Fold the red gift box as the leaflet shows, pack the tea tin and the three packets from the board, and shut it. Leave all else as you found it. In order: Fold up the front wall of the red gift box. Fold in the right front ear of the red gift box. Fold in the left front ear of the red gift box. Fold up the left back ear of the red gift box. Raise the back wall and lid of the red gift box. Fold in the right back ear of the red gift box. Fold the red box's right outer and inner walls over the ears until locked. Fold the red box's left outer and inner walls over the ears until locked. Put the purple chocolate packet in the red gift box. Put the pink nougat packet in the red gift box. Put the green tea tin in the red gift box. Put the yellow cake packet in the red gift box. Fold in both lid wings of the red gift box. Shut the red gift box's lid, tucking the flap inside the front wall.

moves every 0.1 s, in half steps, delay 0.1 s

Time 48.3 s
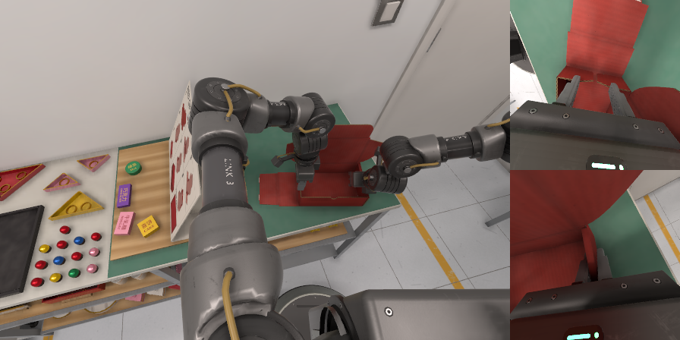C557 R582689361501586552600499499010e636598333 L530676352501600501501499600054e479580335

R498504511
hold
hold
R501514502 L497506499
R501520502 L494500500499500498460
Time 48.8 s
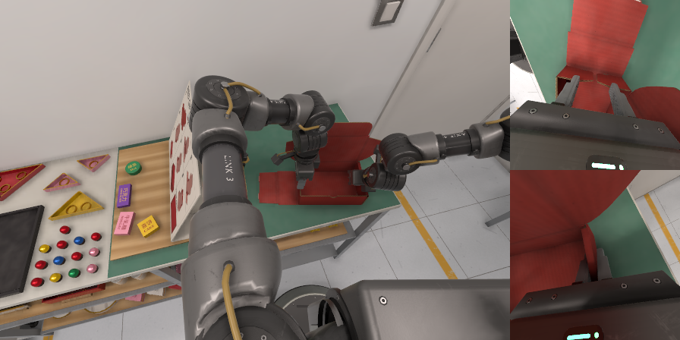C557 R582689362501586550600500499009e636598334 L530676354500600501501499600056e479580335

L485488499499500498460
L475478502500502500460
L448484502500510500500
R505518502 L426496501498524501460
R517518505 L417504506498554501500
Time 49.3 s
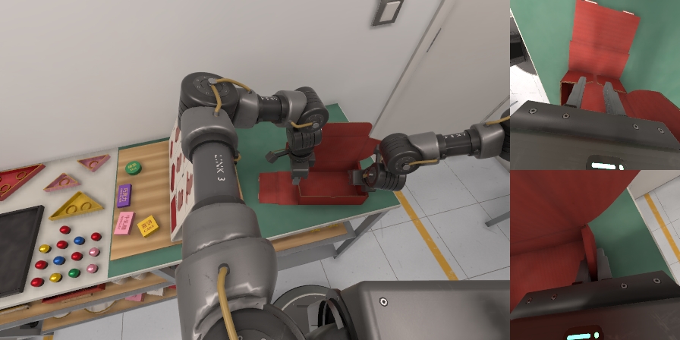C557 R582689362501586550600500499009e636598334 L524673353501600501504499600026e472577334

R532518508 L426510513500584500500e452480485
R559518511 L449522522500600500500e478486493
R575518514 L471534533501604502500e508496504
R570518511 L489552529501604502500
R555518510 L495562517501604502500
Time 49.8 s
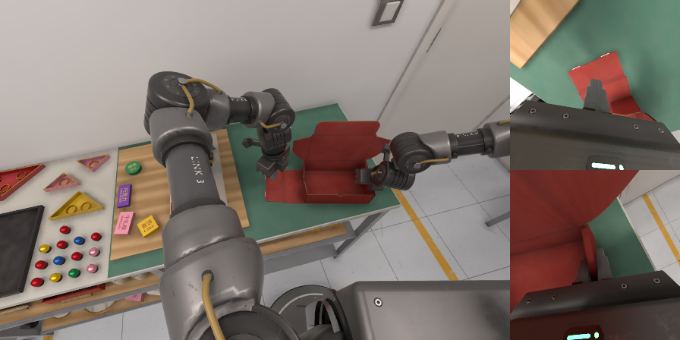C557 R590689363501586550600500499009e644597333 L507676357501600500568499573000e463574331

R534518505 L493560505501604502500
L494546500500596500500e506530500
R511518502 L497528499500562500500e497528497
Le495516498
L503500503502504499500
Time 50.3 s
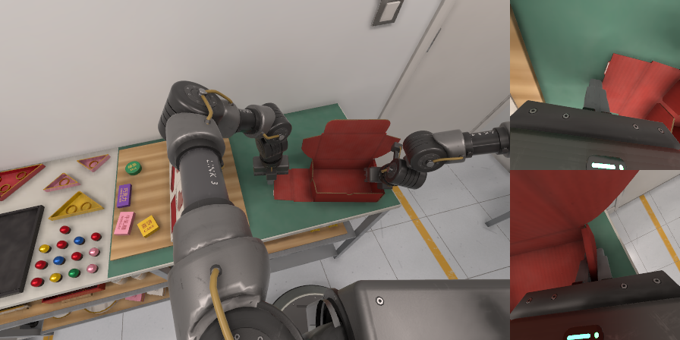C557 R595689364501586550600500498009e650596332 L506689358500600499600500501000e467581332

hold
L503502501500500500500
R508518504 L500506506
R501520504 L496510512
R499520503 L496514514
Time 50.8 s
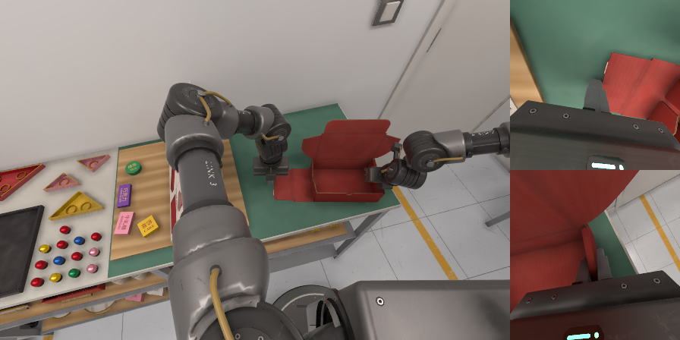C557 R595689364501586550600500498009e650596332 L506689358501600500600499499000e466581332

L501516508
L508512506
L518506502
L520504502
L513504502
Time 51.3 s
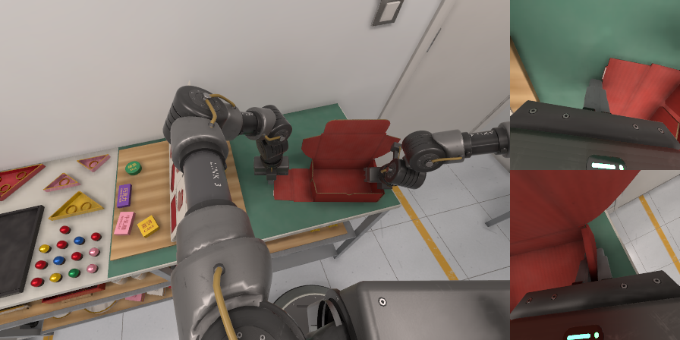C557 R595689364501586550600500498009e649596332 L507691360501600500600499499000e468583332

L514500504499502496500
L514492504499504492500
L514484504500504481500
L514480504499502466500
L516480503497500455500
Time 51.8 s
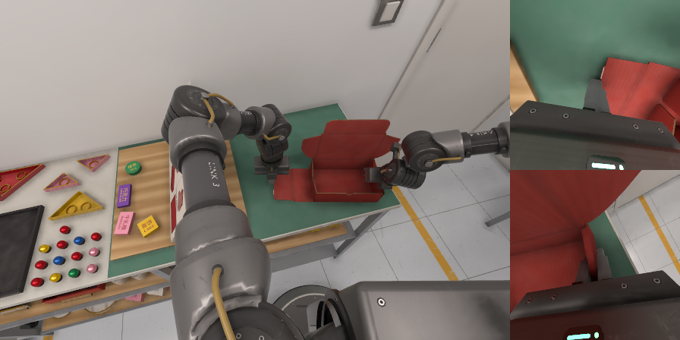C557 R595689364501586550600499498009e649596332 L507690360504600500600496498000e466582331

L516480503497500448500
L520478502499502454500
L522476503501502466500
L529476503501502478500
L533480503
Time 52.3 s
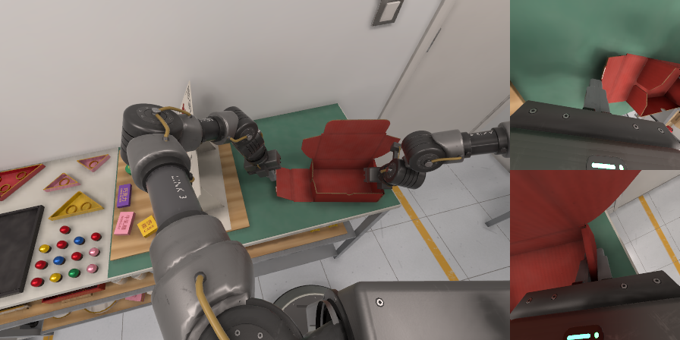C557 R595689364501586550600499499009e649596332 L510684360539592499592461498000e448584323

L539486503499500492500
L550494504497500486500
L553504505497500480500
L551518505498500477500
L539528508500500483500
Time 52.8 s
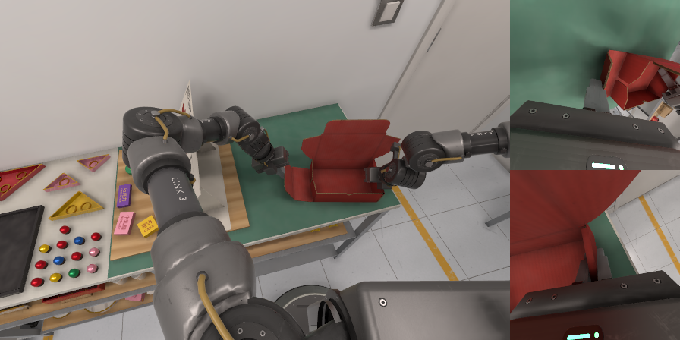C557 R595689364501586550600499498009e649596332 L519681360549587498587451498000e449586323

L527538510501502496500
L507540513499500509500e533510516
L499536509499500515500
L501526508500500513500
L506514506501500508500
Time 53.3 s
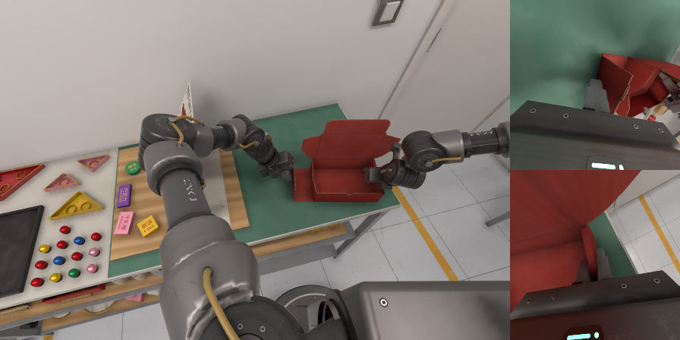C557 R595689364502586550600499498009e649596332 L523688361551586498586449498000e454591324

L511500507506496504500
L515484507516492503500
L522466509527486497500
L531452510533482492500
L531458508528484490540
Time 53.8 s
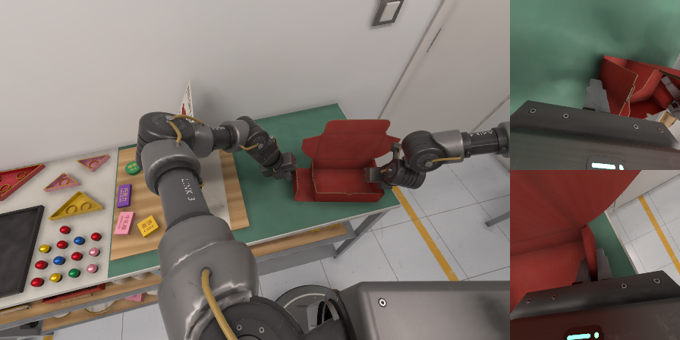C557 R595689364502586550600499498009e649596332 L525686362546588510589454498000e451590323

L520478508
L509496507503498497500
hold
hold
hold
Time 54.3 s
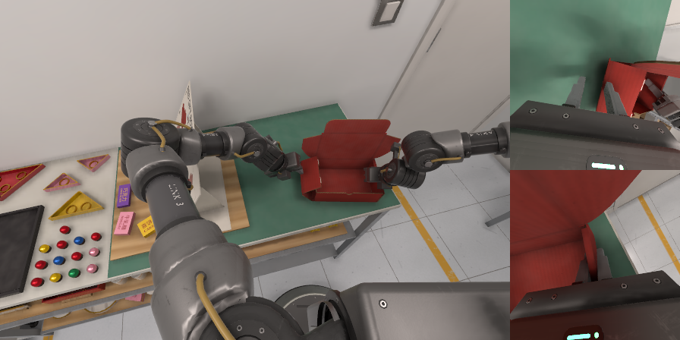C557 R595689364502586550600499498009e649596332 L528680362549584524587450498040e446590321

hold
hold
L502490512508494493500
L504476518516488486500
L525476517521484482500
L551486512523482486500
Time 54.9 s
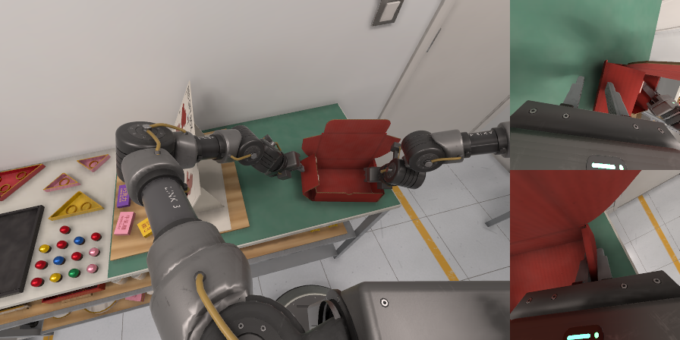C557 R595689364502586550600499498009e649596332 L528677363552580530584446498040e443591318

L563494512523482500500
R499520503 L563500512523484517500e564514537
L558508509518490540500e605488563
L549518506512496557500
L534522507507498563500
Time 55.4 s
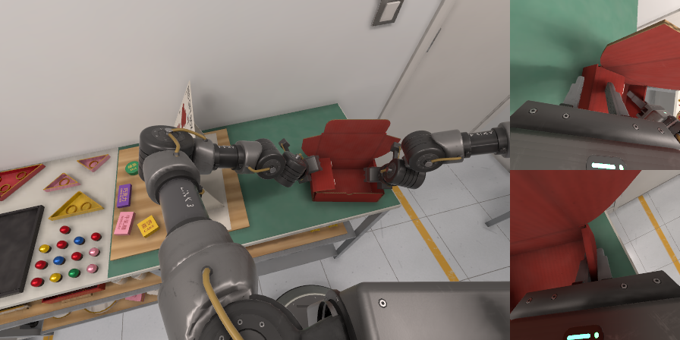C557 R595689364502586550600499498009e649596332 L541675365545573551586448498040e455596324

L519528506504500558500
L506538506500500549500
L500548506500500536500
L487546505499500522500
L476534504499500509467
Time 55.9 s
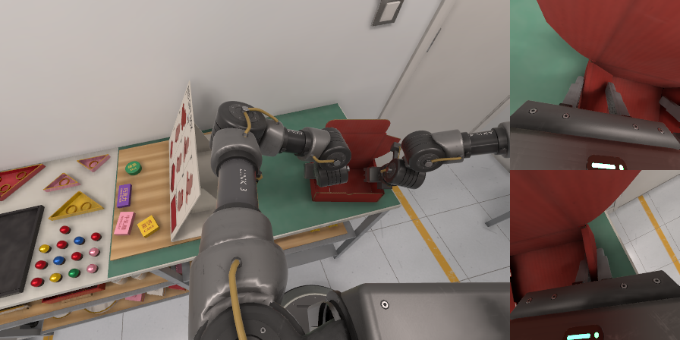C557 R595689364502586550600499498009e649596332 L547681365504583556600496497041e488594334

L476520504
hold
hold
hold
hold
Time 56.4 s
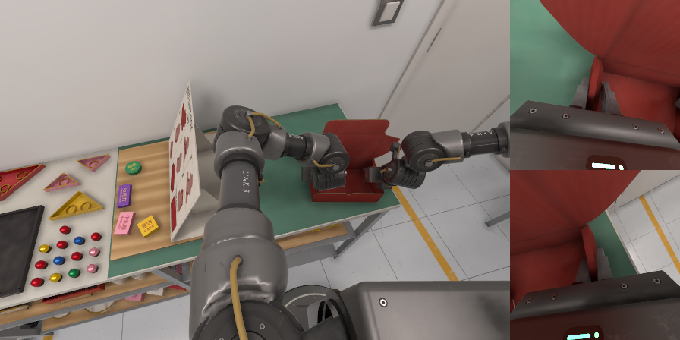C557 R595689364501586550600499499009e649596332 L544685365502583556600499497021e488596333

hold
hold
hold
L504514505
L504522505498500501497
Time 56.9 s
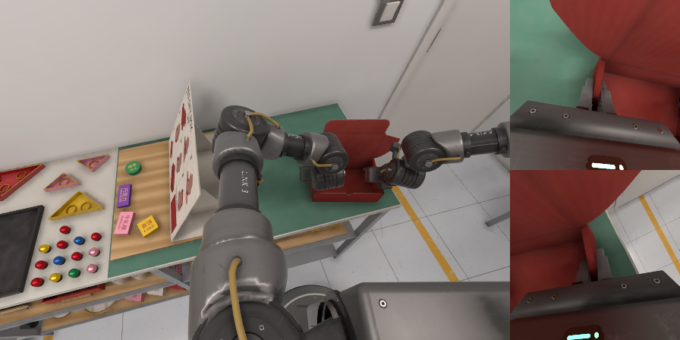C557 R595689364501586550600499499009e649596332 L543685365501583556600500498010e487596333

L504532505
L503538503
L505538502
L505540502
L505542502
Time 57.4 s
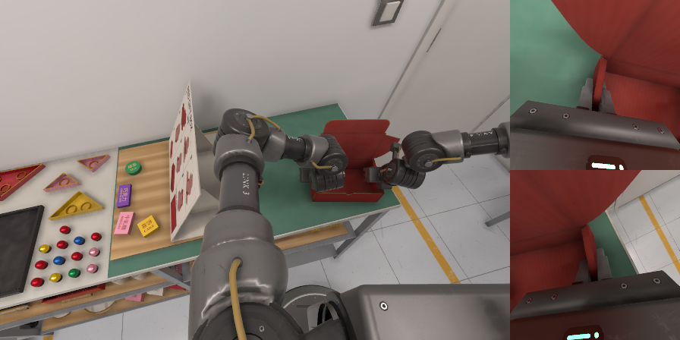C557 R595689364501586550600499499009e649596332 L543687365500583556600501498010e488597333

L506542504
L504540505
hold
L505538507
hold
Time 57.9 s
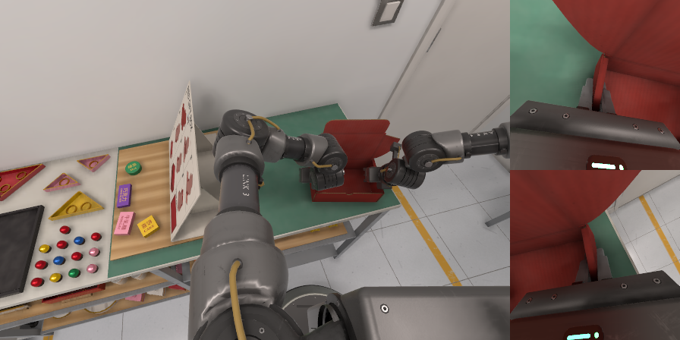C557 R595689364501586550600499499009e649596332 L543688365500585553600501499010e488598333

hold
R499516503504498501515 L505520507508502499515
R499510503 L503504508
R499504503 L503496508
R501494502 L503488508e501488504
R501474496 L501472497
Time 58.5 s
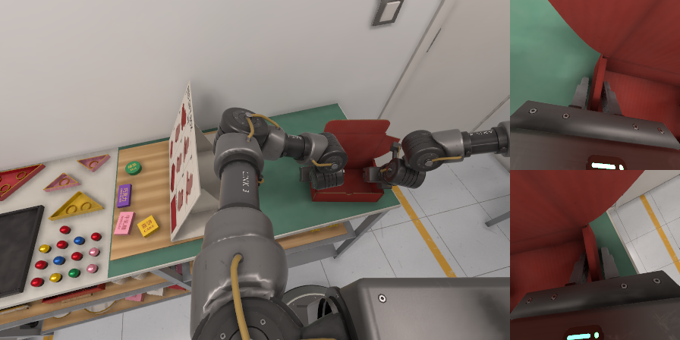C557 R595689364501587550600500499024e649596332 L543688365501585553600500498025e488597333

R500452487e496468508 L502450489
R498428477 L501426478
R504414469499500498500 L497410473500500500534e509430514
R530414466489502500500e516410509 L482400468e517380517
R559422464477502500500e551400495 L465394468498498501500e516342509
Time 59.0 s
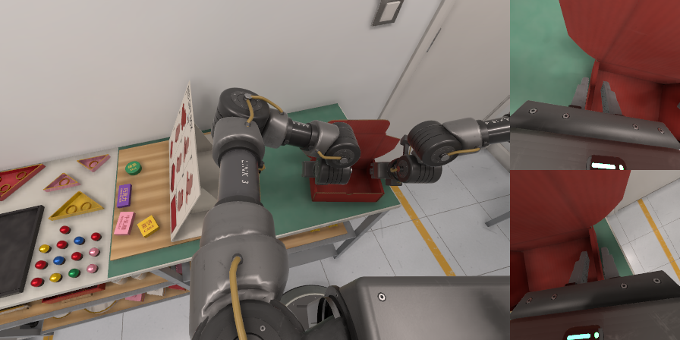C557 R595673359500586551600500500024e649587334 L543671361502583555600500497025e488587335

R585434464470502500500e587418476 L441396470496494501500e484346497
R596444466468500501500e605440461 L423400474494494500500e442380485
R600456471466500501500e608454451 L405406478494494500500e408404473
R598464476466500501500 L396410482496494499500e391416462
R587474482468502501500 L390416484496494499500e378428450
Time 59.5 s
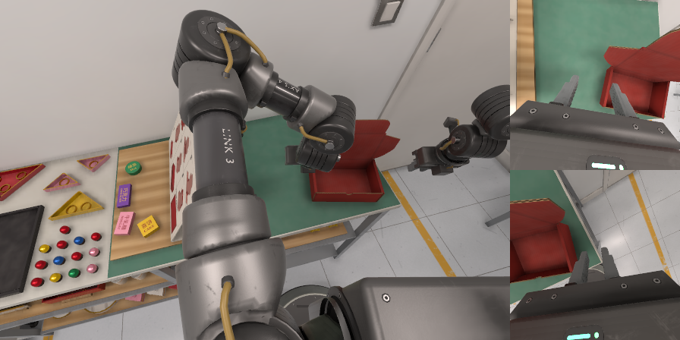C557 R618658351500596527600500499024e670567327 L525644354500585553600499501059e479554334

R567482487470502500500 L389424486494496500500e367442435
R538490493481500500500 L385430487494496500500e359454420
R514496497 L379436488494494500500e357468408
L376444486493494498500e366484397
L375450489493496498500
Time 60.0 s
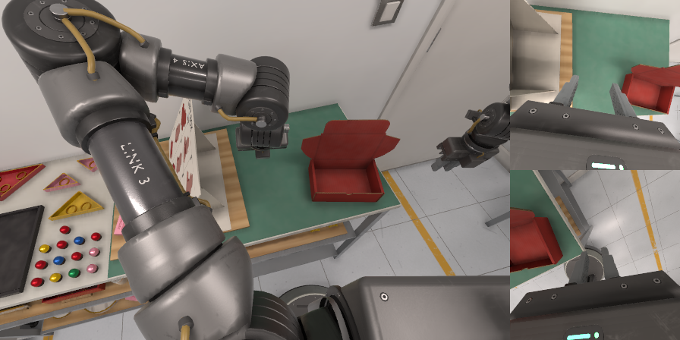C557 R630654349500599511600501499024e682563320 L495625351499587549600498505059e445539316

L373458490494496500500
L371466490494496500500
L371478488494494500500
L367488490494494500500e432538399
L366498488492494501500
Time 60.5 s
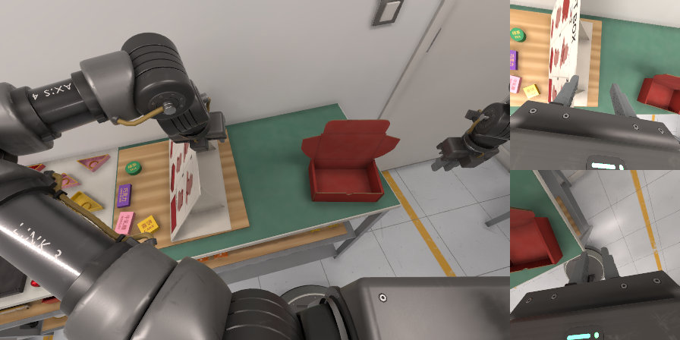C557 R630654349500599511600500499024e682563320 L462616348498590544600498509059e416545286

L366508488492496501500
L369522489492496501500
L369534489492494501500
L373546490490494501500
L378556490490496501500
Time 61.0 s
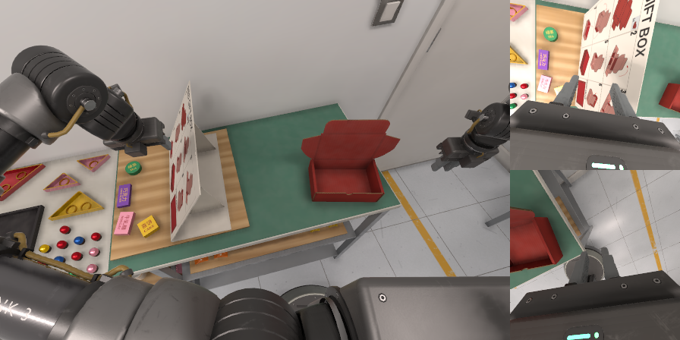C557 R630654349500599511600500499024e682563320 L428621344497593537599497513059e406557266

L384566490490496501500
L389574491490494501500
L394584493490494501500
L401590495490494501500
L406596497490496501500
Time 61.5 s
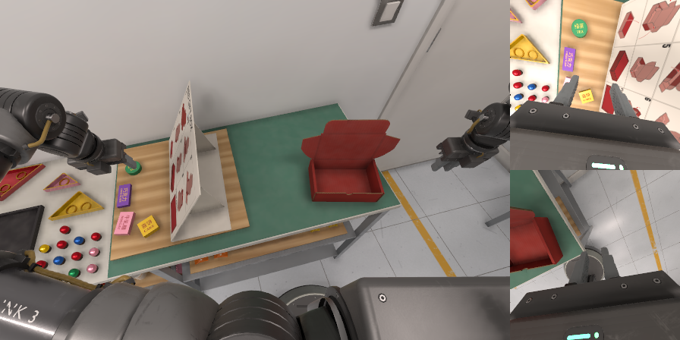C557 R630654349500599511600500499024e682563320 L399640342497596527598498518059e404564262

L413598499490496501500
L427594504492496503500
L445586507494498502500
L467572509
L485558512
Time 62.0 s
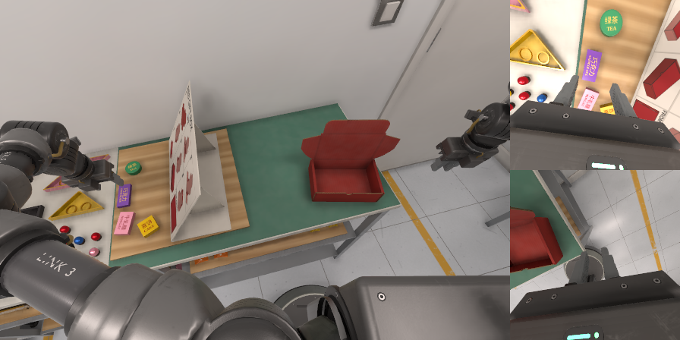C557 R630654349500599511600500499024e682563320 L380663341496598520598500521059e407570275

L499534509
L501514504
hold
hold
hold
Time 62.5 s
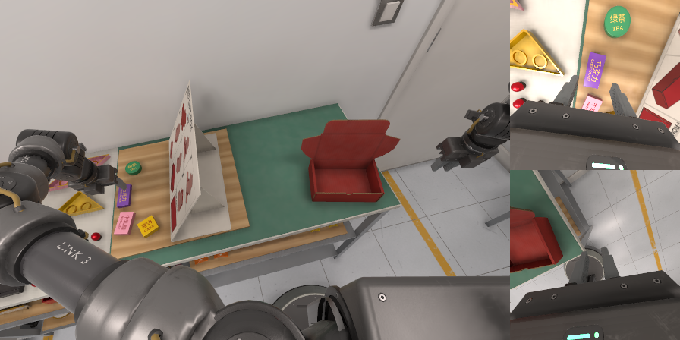C557 R630654349500599511600500499024e682563320 L378669343496598520598500521059e409574280

hold
hold
R501498497 L501496497
R502498495 L503494497
R502498495 L501494497
hold
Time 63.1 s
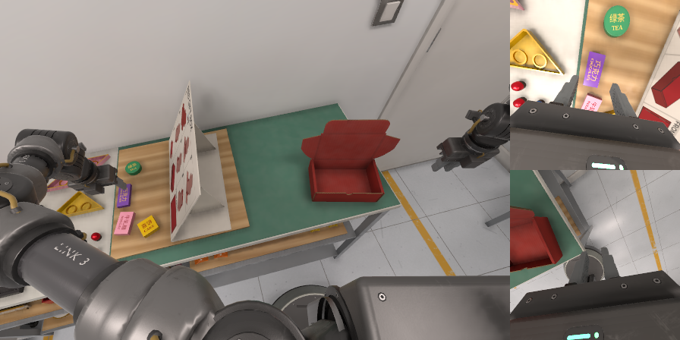C557 R630654349500599511600500499024e682563320 L379669342496598520598500521059e409573279

L500500500
hold
L500502500500500500497
L497520503500500500496
L494546506
